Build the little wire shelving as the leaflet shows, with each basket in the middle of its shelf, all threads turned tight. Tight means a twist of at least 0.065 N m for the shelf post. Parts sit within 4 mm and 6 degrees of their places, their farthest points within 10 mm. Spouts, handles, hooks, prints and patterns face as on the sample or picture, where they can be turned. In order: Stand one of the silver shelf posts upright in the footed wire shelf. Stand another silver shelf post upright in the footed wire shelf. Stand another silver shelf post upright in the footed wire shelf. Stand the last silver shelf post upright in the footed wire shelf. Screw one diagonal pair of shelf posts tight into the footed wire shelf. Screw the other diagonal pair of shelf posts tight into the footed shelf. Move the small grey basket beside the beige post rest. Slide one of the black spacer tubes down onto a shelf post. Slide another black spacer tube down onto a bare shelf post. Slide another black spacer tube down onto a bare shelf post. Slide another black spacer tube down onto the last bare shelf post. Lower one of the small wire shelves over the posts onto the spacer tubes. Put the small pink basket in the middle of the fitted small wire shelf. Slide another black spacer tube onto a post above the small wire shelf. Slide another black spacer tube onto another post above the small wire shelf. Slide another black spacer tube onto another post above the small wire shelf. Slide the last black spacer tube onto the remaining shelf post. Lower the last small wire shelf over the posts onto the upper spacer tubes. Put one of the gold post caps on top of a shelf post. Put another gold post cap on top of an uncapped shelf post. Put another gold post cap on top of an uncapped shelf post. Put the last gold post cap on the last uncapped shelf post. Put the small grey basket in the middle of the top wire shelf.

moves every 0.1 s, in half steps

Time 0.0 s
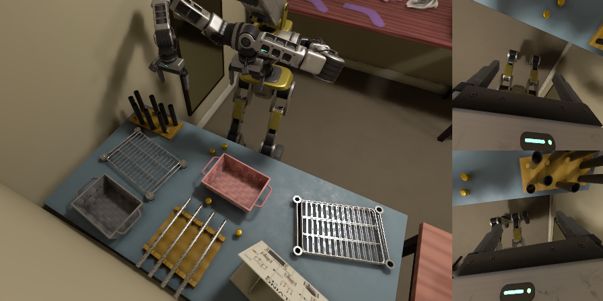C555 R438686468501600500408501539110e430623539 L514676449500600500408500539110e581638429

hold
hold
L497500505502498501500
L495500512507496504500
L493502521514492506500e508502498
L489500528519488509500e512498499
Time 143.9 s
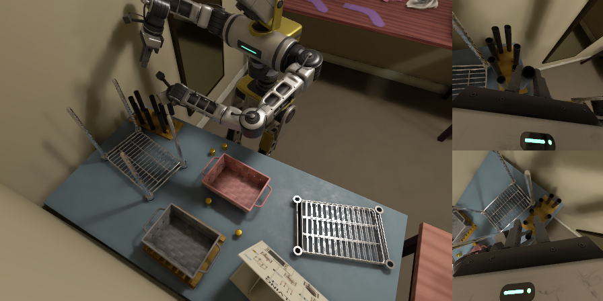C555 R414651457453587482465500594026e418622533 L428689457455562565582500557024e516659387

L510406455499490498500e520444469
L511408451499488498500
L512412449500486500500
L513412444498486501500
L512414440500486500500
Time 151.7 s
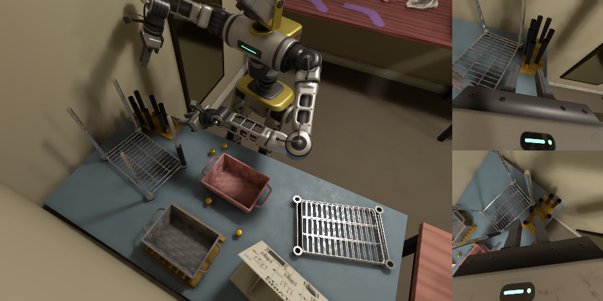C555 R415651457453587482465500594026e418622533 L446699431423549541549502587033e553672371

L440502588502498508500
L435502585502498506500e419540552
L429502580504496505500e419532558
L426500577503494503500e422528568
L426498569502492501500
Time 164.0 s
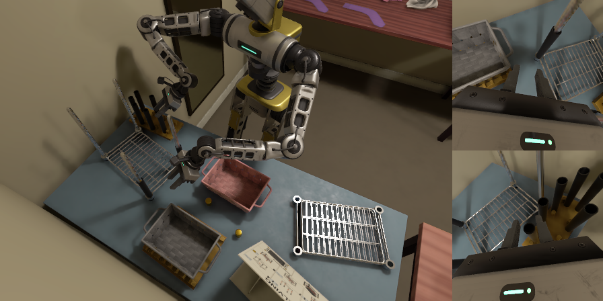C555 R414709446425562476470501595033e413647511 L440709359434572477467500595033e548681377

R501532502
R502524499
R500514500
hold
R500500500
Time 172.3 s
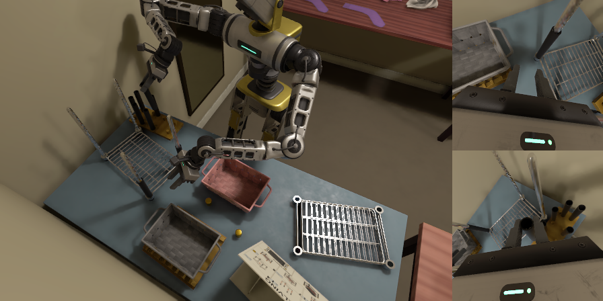C555 R407671449434570470470512595023e415632531 L440709359434572477467500595033e548680377

R466396504495504491500e513464525
R461396503e510470514
R454398501501500504500e507472504
R449400498503498510500e508470498
R444404499506494513500
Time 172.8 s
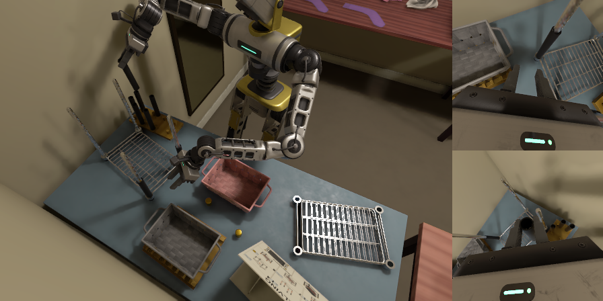C555 R395643449434569470470512595023e418623534 L440709359434572477467500595033e548680376

R440410501509492516500
R442428500509494518500
R450450500509494516500
R465482500506494513500
R480504502502496508500
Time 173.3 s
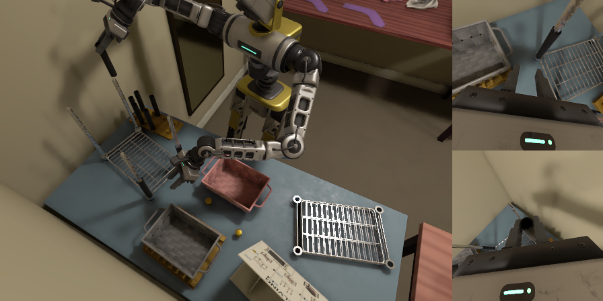C555 R382629449427562471463500593023e419620533 L440709359434572477467500595033e548680376

R490510503
R498504501
hold
hold
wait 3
R499510498501500502500
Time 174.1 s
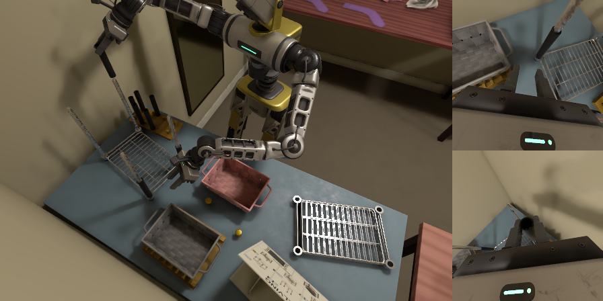C555 R381630449426561470463500593023e419621533 L440709359434572477467500595033e548680376

R498520499
R496528501
R498532501
R500538500
R500548500e500510506
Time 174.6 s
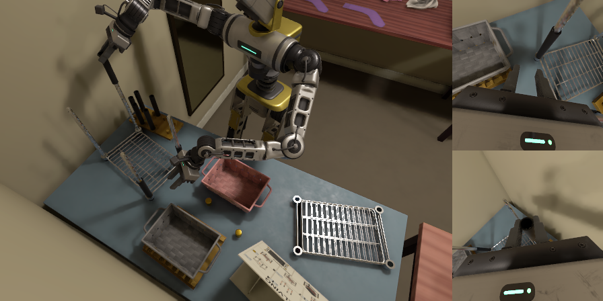C555 R381640449426561471463500593023e418624535 L440709359434572477467500595033e548680376

R500566500
R500582500
R500594500502500499500
R500594500
R500594500500500500500e496526501
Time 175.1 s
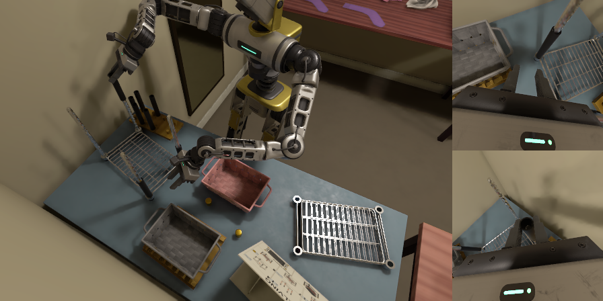C555 R381661449426561471463499593023e417632537 L440709359434572477467500595033e548680376

R500596500e496524501
R500596500e495528497
R500596500e495532495
R500596500e495528489
R500594500
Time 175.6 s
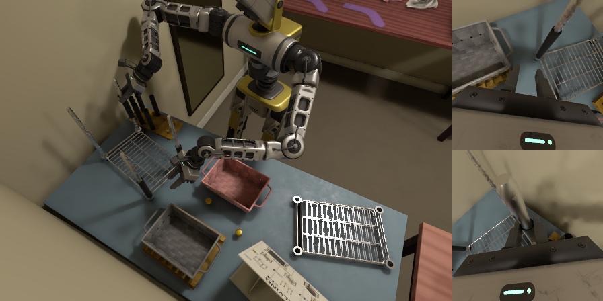C555 R381691449426561471463499593023e416639535 L440709359434572477467500595033e548680376

R501590502
R501586502
R500570500
R500550500e497514482
R500534500
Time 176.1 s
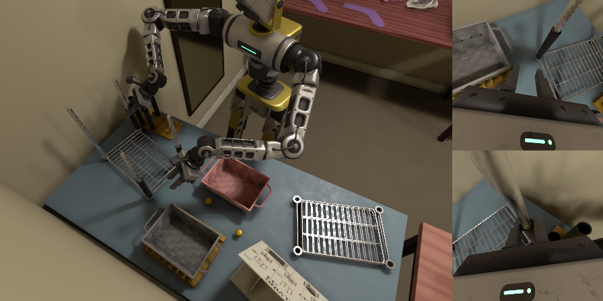C555 R381710449426561471463499593023e414647531 L440709359434572477467500595033e548680376

R501524502
R501514502
hold
hold
R498502501500500500500
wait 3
R500500500
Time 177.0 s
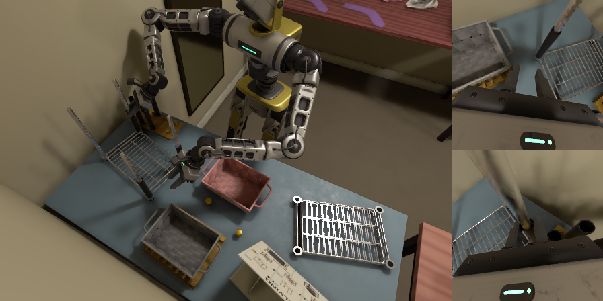C555 R381711449426560471463500593023e414648530 L440709359434572477467500595033e548680376

hold
hold
hold
R500500500500500500510
hold
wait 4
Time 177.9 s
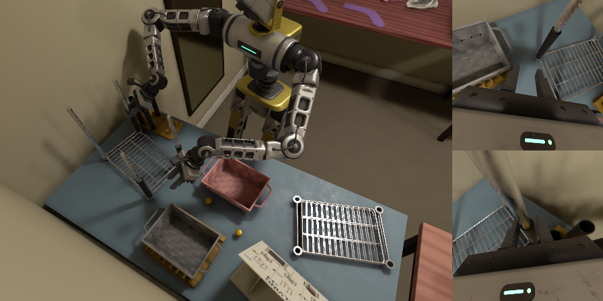C555 R381711449426560471463500593033e414648530 L440709359434572477467500595033e548680376

R511496503502500499500
R523488508
R535476513
R542466517498502501500
R548462513496508507500
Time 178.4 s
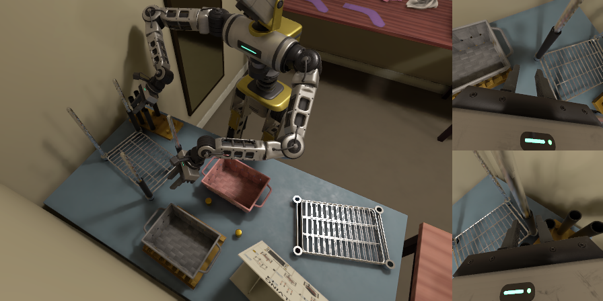C555 R389705452425560472464500593033e415647533 L440709359434572477467500595033e548680376

R548464507496516516500
R539478499495520520500
R528492496493518521500e492514442
R518508497496512514500e494512458
R510518499498506507500e499514473
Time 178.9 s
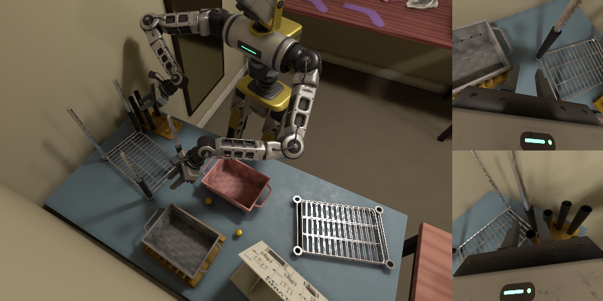C555 R398702452413546481478500598033e413649522 L440709359434572477467500595033e548680376

R504516501
hold
R498500501500500500500
hold
R500500500
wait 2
R500516500
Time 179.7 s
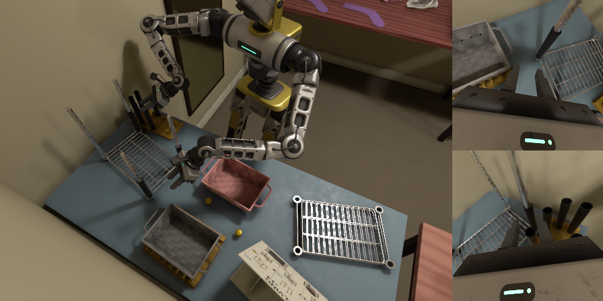C555 R398704452413545481479500598033e413650521 L440709359434572477467500595033e548680376

R500532500
R500536500
R500534500
R500530500
R500524500
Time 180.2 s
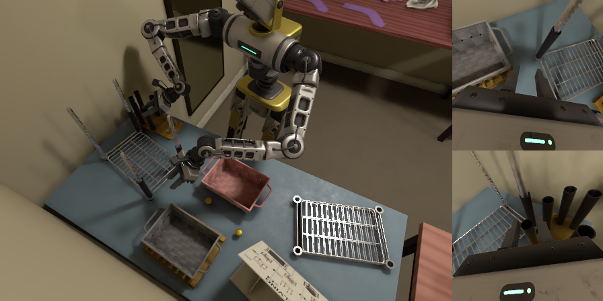C555 R398712452413545481479500598033e414655519 L440709359434572477467500595033e548680376

hold
R502504499
R500500500500500500486
R500500500
Re499494496
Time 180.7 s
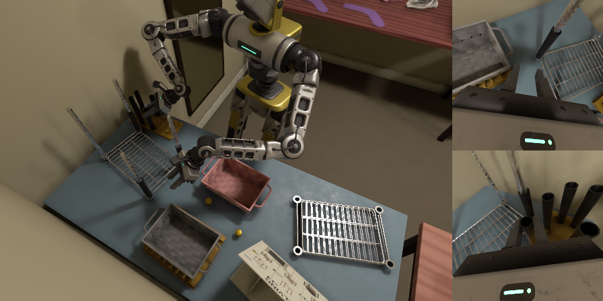C555 R398714452413545481479500598023e414656519 L440709359434572477467500595033e548680376

hold
hold
hold
R500484500
R499464498
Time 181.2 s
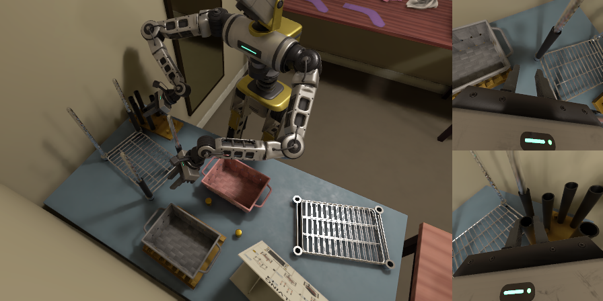C555 R398713452413545481479500598023e414655519 L440709359434572477467500595033e548680376

R499444498
R496430495e497464511
R493416483501500502500e497460503
R490406472e498458492
R486402466503502503500e498456486
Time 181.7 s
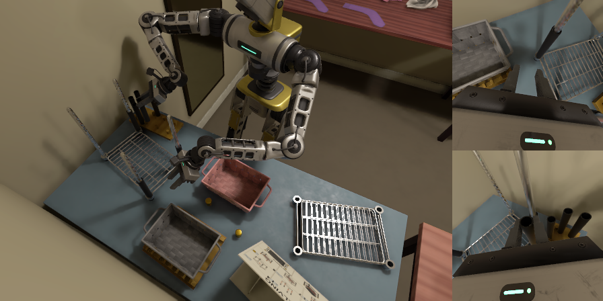C555 R397693449413545481478499598023e413645520 L440709359434572477467500595033e548680376

R483398461e500454479
R478400460503500503500e502456479
R476402461503500503500e504458478
R474402460501500504500e505456480
R470402461501500504500
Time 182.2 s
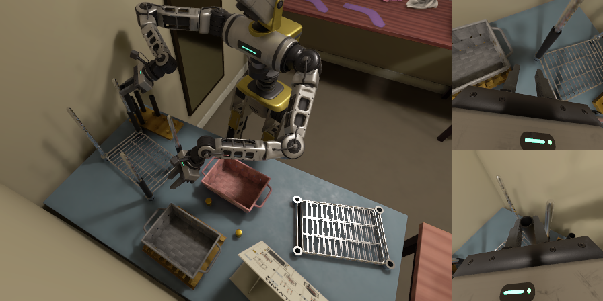C555 R391668439412543483479496598023e414633514 L440709359434572477467500595033e548680376

R464402462
R459406464503500503500
R452408464
R446412463e513464471
R434422467e513468471
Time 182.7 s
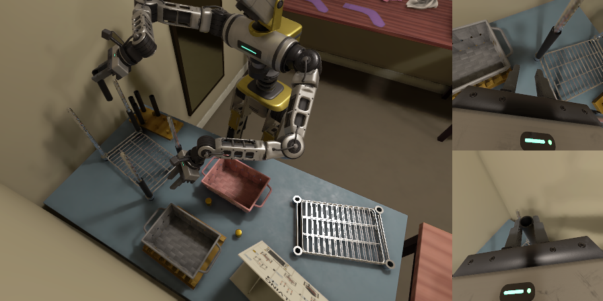C555 R378639427411542484480494598023e417623507 L440709359434572477467500595033e548680376

R424432468498500501500e512478468
R414450462498500499500e513488457
R411466457495500497500e516494446
R416488455495500495500
R428504458495500495500
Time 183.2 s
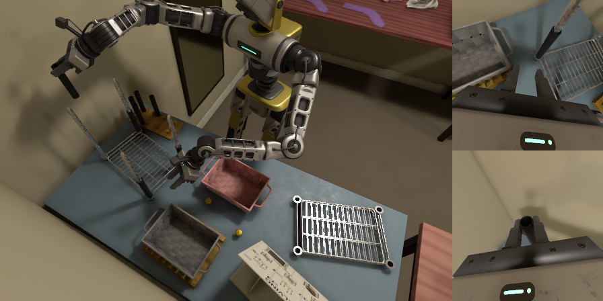C555 R356626416412544483480497598023e421620494 L440709359434572477467500595033e548680376

R451518468
R476522480498500499500
R491516490
hold
R500502500
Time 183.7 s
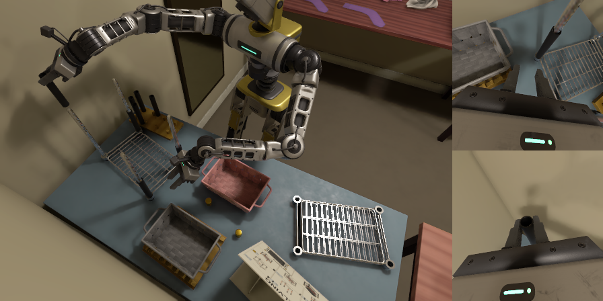C555 R349630411413546482480500598023e423623486 L440709359434572477467500595033e548680376

hold
hold
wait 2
R500510500
R499522498
R499528498
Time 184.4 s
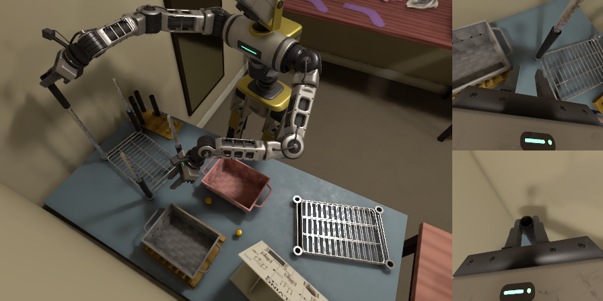C555 R349632411413546482480500598023e422624486 L440709359434572477467500595033e548680376

R500530500
R501538502
R500548500
R500566500e489524513
R500582500e489530513
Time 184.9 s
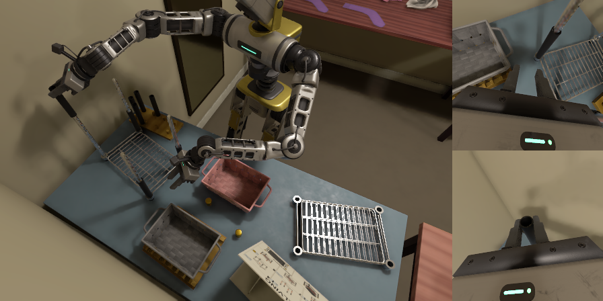C555 R349645411413546482480500598023e420629489 L440709359434572477467500595033e548680376

R500592500e490538509
R500596500e493538506
R500594500
R500594500
R500596500
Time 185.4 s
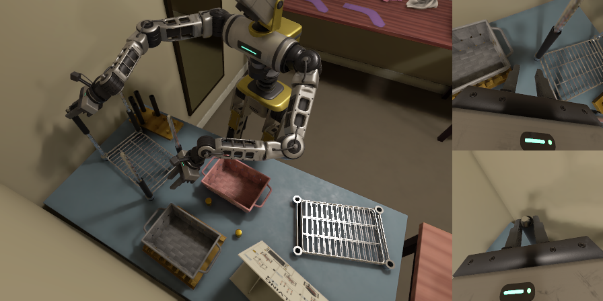C555 R348671411413546482480500598023e418641490 L440709359434572477467500595033e548680376

R500596500
R502594499e505540490
R502594499e509540487
R500590500e512544482
R500586500e514544484
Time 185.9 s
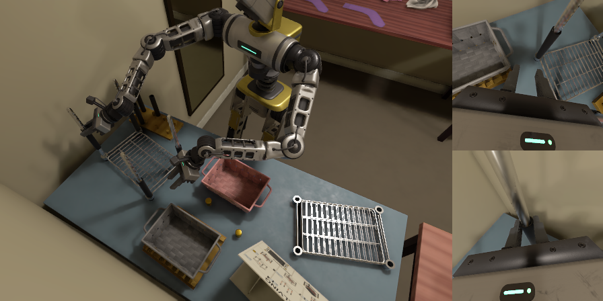C555 R349698411413546482480500598023e420653486 L440709359434572477467500595033e548680376

R501568502e512536484
R502550499e511528488
R500534500e509518493
R500524500e507512494
R500510500
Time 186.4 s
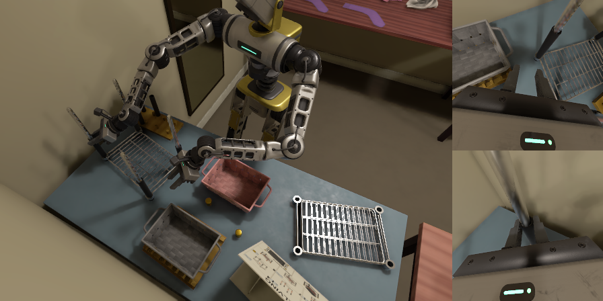C555 R348711411413546482480500598023e423660483 L440709359434572477467500595033e548680376

hold
hold
R500502500500500500510
hold
hold
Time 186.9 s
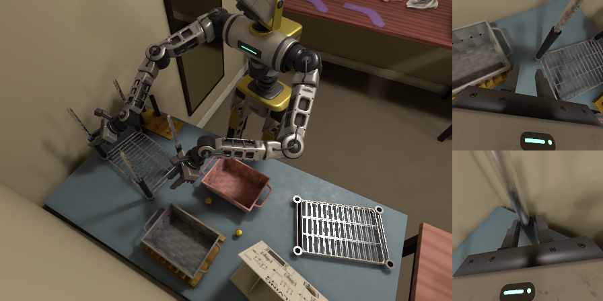C555 R349712411413545482480500598033e423661483 L440709359434572477467500595033e548680376

R500500500
hold
hold
hold
R516492504
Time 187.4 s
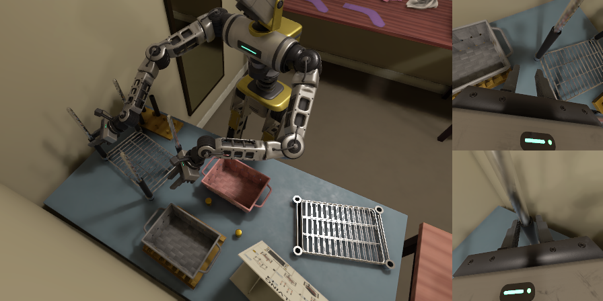C555 R349712411413545482480500598033e423661483 L440709359434572477467500595033e548680376

R531484508
R545474510
R557470511
R575468516503498495500
R588470525504498491500e481466543
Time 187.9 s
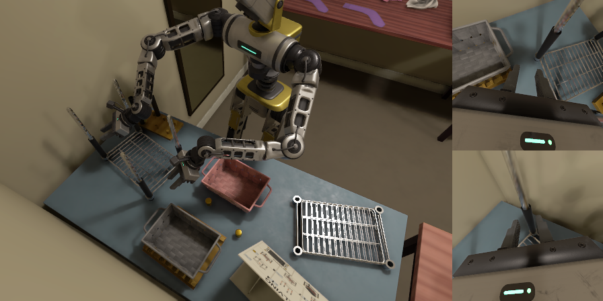C555 R366704415414548482479499598033e418655492 L440709359434572477467500595033e548680376

R597476533505496482500
R602486537507494475500
R604496543510494468500
R605506547510492464500e491484542
R605508549510490464500e492482544
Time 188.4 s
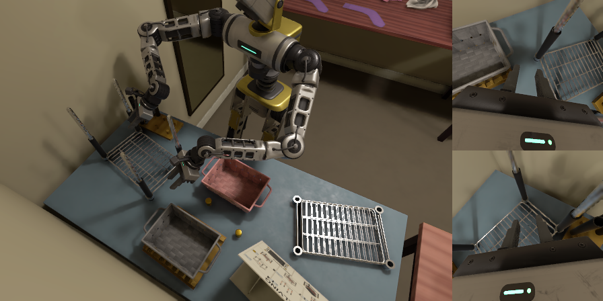C555 R394702427431570481472499596033e414649505 L440709358434572477467500595033e548680376

R606508551510490464500e494488539
R606508551509492466500e497494532
R603506548509492473500
R596502543507494481500
R583500537502496487500
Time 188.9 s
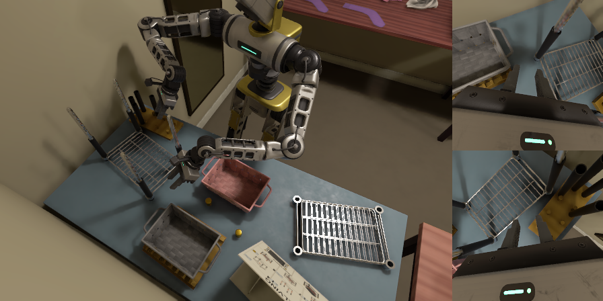C555 R421703440451585482465500593033e413648513 L440709359434572477467500595033e548680376

R562500526
R540498518501500498500
R519500509
hold
hold
hold
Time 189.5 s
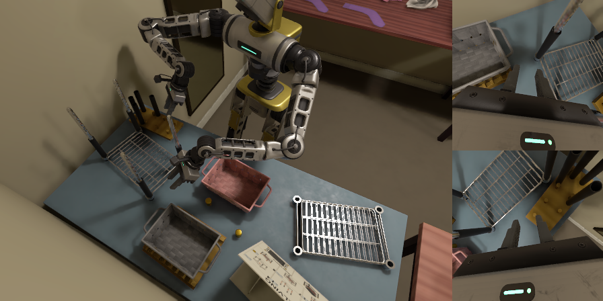C555 R429703443453586482464500593033e413649512 L440709359434572477467500595033e548680376

B499500501
B494500508
B483500521
R504498499 L504498499 B471499536
R506496500500500500500 B461498549
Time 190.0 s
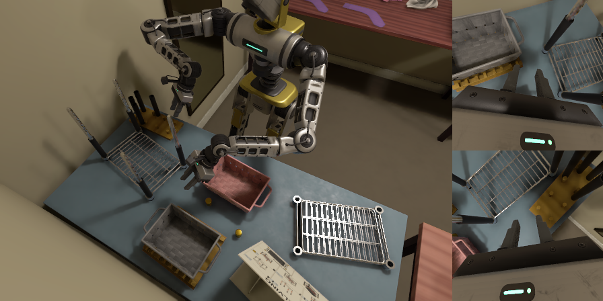C555 R439703441455587478457500590033e417649510 L457709358437572472460500592033e559680382

B453497559
R500500500 L502500501 B447497566
B444497569
B445497569
R500500500 B448497566
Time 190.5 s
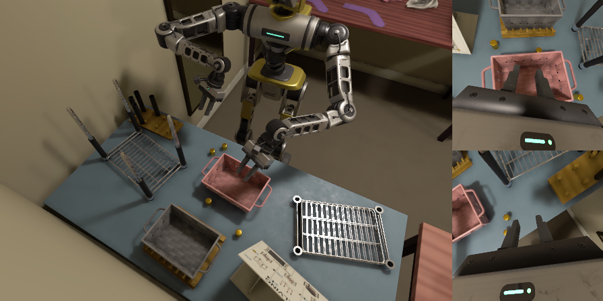C555 R468703441461587469437500578033e432649502 L506709364444572458440500580033e602680414

B453497559
L498500499 B461497549
B471498537
R496502499 L496502499 B483500523
B495500509
